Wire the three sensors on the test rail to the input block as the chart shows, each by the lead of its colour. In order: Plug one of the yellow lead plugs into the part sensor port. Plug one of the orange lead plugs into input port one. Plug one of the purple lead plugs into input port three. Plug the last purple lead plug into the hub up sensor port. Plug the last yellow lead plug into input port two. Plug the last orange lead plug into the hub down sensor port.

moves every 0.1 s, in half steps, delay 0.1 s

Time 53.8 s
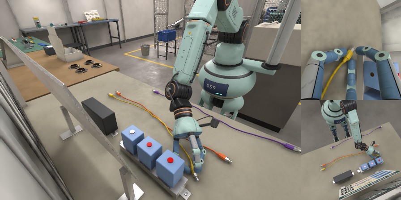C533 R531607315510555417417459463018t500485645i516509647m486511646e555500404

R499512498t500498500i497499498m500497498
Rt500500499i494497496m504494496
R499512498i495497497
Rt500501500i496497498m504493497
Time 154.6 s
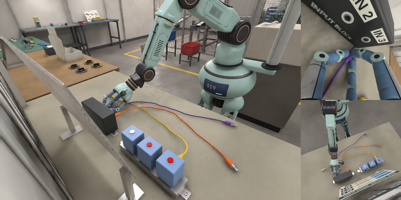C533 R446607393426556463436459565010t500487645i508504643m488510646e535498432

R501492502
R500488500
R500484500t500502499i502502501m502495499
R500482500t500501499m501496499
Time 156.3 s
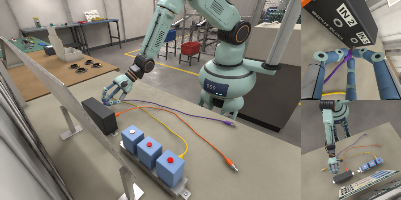C533 R449597396433555451427459554013t500485646i510506644m486509646e537489438

R518488519500464500500
R511492511500470500500
R503500503500478500500
R494506496500486500500t500503499m502498499
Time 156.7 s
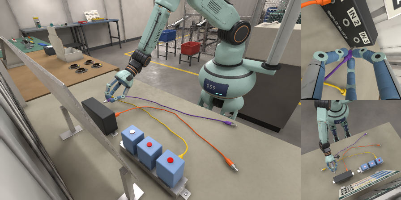C533 R451596397443555439418458539013t500485646i510506644m486509646e535489444

R489506489
R490506491
R495506493499498498500
hold
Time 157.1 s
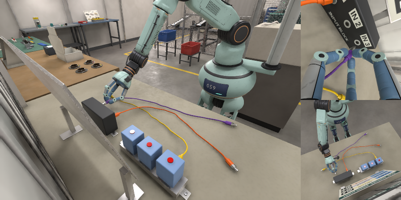C533 R450597395445555438417459537013t500485646i510506644m487509646e534491444

R497500499
hold
hold
R499500496499502503500
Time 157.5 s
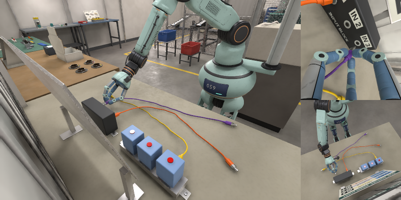C533 R449597395445555438417459537013t500485646i510506644m487509646e534492444

R495500493
R492502490
R491502488
R491500488501500502500
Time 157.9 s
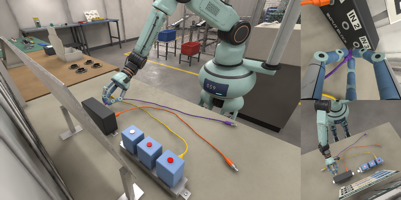C533 R448597393444555438417458538013t500485646i510506644m487509646e533493443

R490500491
R493500494
R497500497
hold
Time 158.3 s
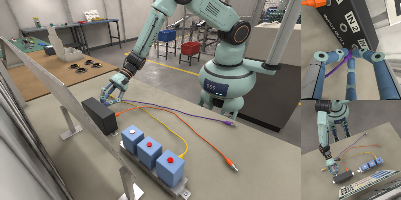C533 R447597392443554438418457538013t500485646i510506644m487509646e533494442

hold
R499500498493500505500t500503499m503498499
R500502500487500511500t500504498i498499499m504497498
R501502502484500515500t500505498m505497498
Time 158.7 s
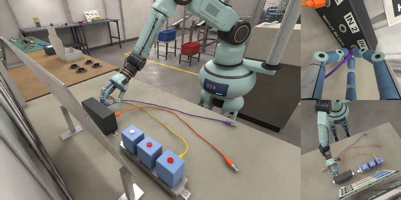C533 R447597392441547435420456540012t500486645i509506644m487509646e532495443

R501504502484500515500
R500502500484500515500i499499500
R500502500485500512500m505495498
R498502501492500507500
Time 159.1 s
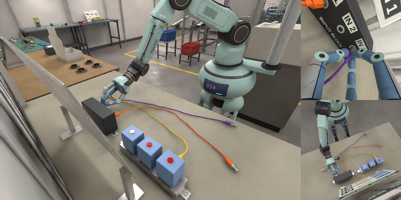C533 R447597392437535431424453545010t500486645i508505644m488510646e529500443

R497502499
Ri499499499m505495497
R499500496t500505498i497498499m506494496
Rt500507497i496498498m508493495
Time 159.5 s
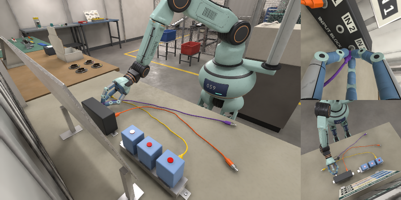C533 R446597392437534430425453545009t500486645i507504643m488509646e529501443

Rt500508496i495498497m509492494
Rt500509496i495497497m509491494
Rt500510495i495497497m511490493
hold
R497500497i497498498
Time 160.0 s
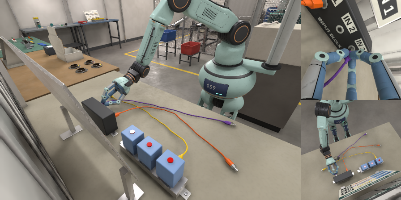C533 R446597392437534430425453545006t500487645i504502642m489510645e529501443

Rm510490493
R496500495
R495500493
R495500493
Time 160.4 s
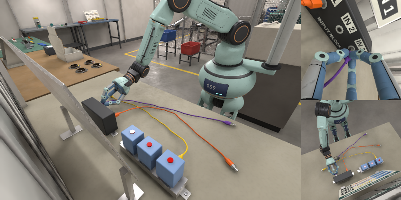C533 R446597392437534430425453545005t500487645i504502641m489509645e529501443

R495500493
hold
Rt500510495m508489494
Rt500505498i497499499m507495496
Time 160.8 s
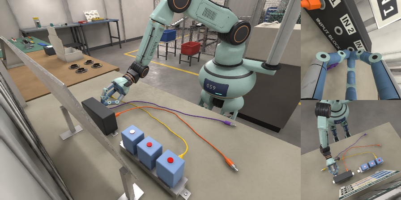C533 R445597390437534430425453545000t500491643i504502641m492503643e529501443

Rt500506498i495497498m509496496
Rt500499503i504502505m499503504
Ri504502505m499502504
Rt500502502i502501504m501501502
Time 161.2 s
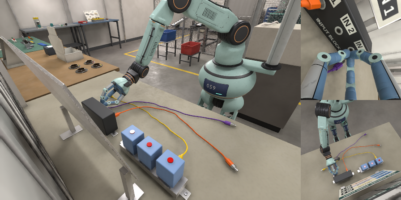C533 R445597391437534430425453545003t500490646i507504646m491505647e529501443

Rt500504500i498499501m504498500
Rt500496500i505503500m496502500
R503498503502500499500t500488500i511506500m490506500
R507496506505500496500i510506500
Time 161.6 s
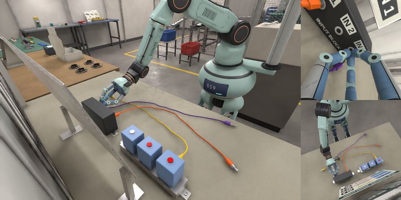C533 R446597391437535431424453545015t500484647i513508646m487508646e529501443

R511492513508500493500
R515490518509500490500
R521486522512500487500m499500500
R523486526514500486500
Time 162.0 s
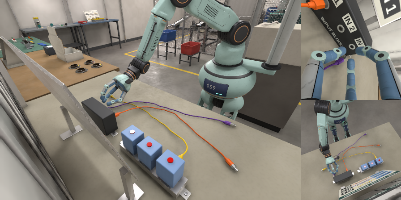C533 R449595395440544433421455542025t500480647i517510647m482510647e532494444

R522486524515500488500
R519488521513500489500
R514490514509500490500
R510494509506500493500
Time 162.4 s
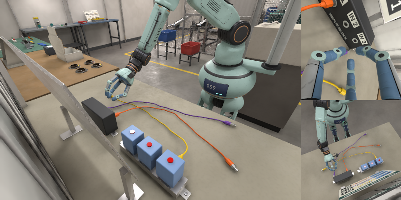C533 R453593399443554438418458538025t500480647i517510647m482510647e536487446

hold
hold
R500500500
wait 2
R500504500500506500500
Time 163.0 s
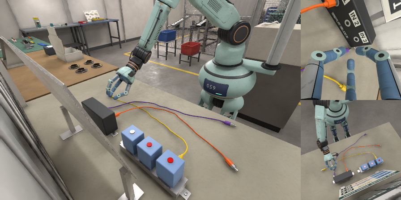C533 R454593400444556439417458538025t500480647i517510647m482510647e537485446

R501508497500514500500
R503514497500526500500
R503520497500538500500
R505522496502542499500
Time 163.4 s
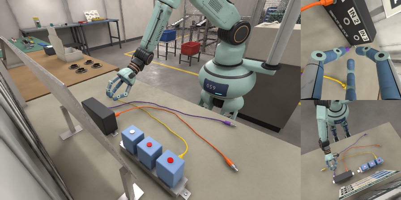C533 R454595400434555450426459552025t500480647i517510647m482510647e539486442

R505524496502542499500
R503518497500534500500
R504514499500524500500
hold
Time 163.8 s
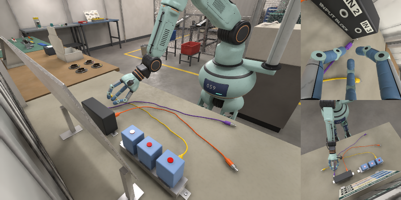C533 R455599399424556467440459569025t500480647i517510647m482510647e541487434

hold
R500500500500502500500
hold
hold
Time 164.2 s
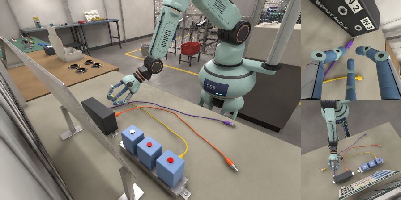C533 R455600400423556469442459570025t500480647i517510647m482510647e541487434

R495504498
R487508494
R477512490
R467516487
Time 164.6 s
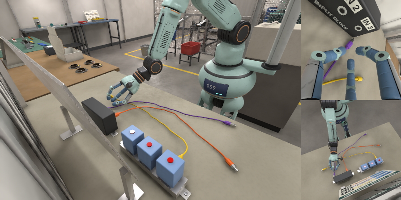C533 R452601398423556469442459570025t500480647i517510647m482510647e539490433

R467520487
R472522487
R479520491
R487518494
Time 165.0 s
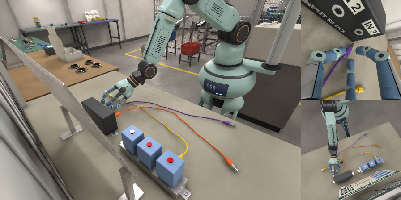C533 R446606396423556469442459570025t500480647i517510647m482510647e536496432

R493516498
R496514500t500504500i496497500m504497500
R498514501502502499500t500503501
R498512501t500499501i498499499m500498500
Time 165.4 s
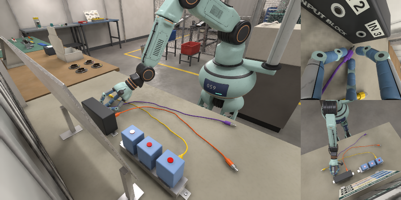C533 R445607395423556469442458570016t500486645i515509647m487510646e535498431

R498512501t500498500i497498498m501496498
Rt500500499i495497497m504494497
R499512503
Ri496498498
